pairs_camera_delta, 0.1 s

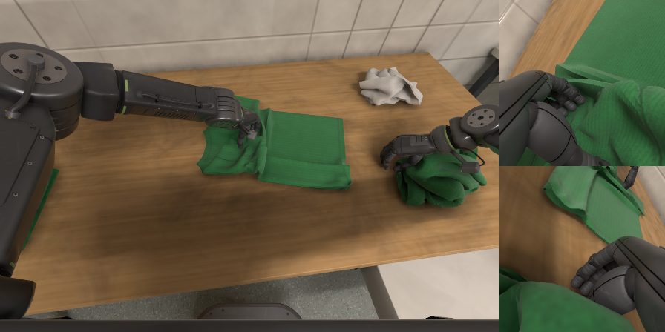R 380 2 638, -1 57 82, -93 -30 20, 10, tips 13 29 104, 18 51 105, 4 52 105, -11 52 102, -23 54 92. L -3 -84 698, -1 57 82, -52 70 -49, 67, tips 11 1 104, 18 -78 105, 3 -79 105, -10 -78 103, -22 -76 91. Base. Head 0 55. Camera 1335, 0 -58 -82

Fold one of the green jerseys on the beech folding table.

R: position x=+0 y=-1 z=+2 rotation rx=-0.2 ry=+0.0 rz=+0.0 grip=+6 thumb thumb_x=+0 thumb_y=-5 thumb_z=+1 index index_x=+0 index_y=+2 index_z=+1 middle middle_x=+0 middle_y=+1 middle_z=+0 ring ring_x=+0 ring_y=+1 ring_z=+0 little little_x=+0 little_y=+1 little_z=+0 | L: position x=+0 y=-1 z=+3 grip=-18 thumb thumb_x=+10 thumb_y=-19 thumb_z=+1 index index_x=+0 index_y=+1 index_z=+0 middle middle_x=+1 middle_y=-1 middle_z=+2 ring ring_x=+0 ring_y=+0 ring_z=+0 little little_x=-1 little_y=-2 little_z=-1 | base forward=+0 left=+0 turn_left=+0.0
